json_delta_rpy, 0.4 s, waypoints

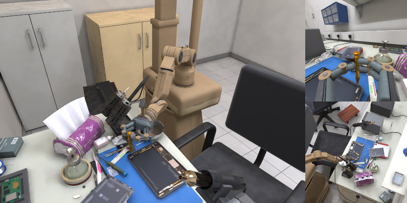R 403 -473 843, 58 -82 1, -82 -58 0, 2, tips 0 -7 107, 10 9 110, -10 9 110. Camera 892 -659 1337, -73 40 -55, 49 87 0

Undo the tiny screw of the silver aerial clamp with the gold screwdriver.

{"arm": {"position": {"x": -0.2, "y": 0.2, "z": 4.7}, "rotation": {"roll": -0.4, "pitch": 0.2, "yaw": 2.7}, "grip": 0.00, "thumb": {"thumb_x": 0.0, "thumb_y": 15.4, "thumb_z": -17.4}, "index": {"index_x": 0.0, "index_y": -11.9, "index_z": -6.0}, "middle": {"middle_x": 0.0, "middle_y": -12.4, "middle_z": -5.8}}}
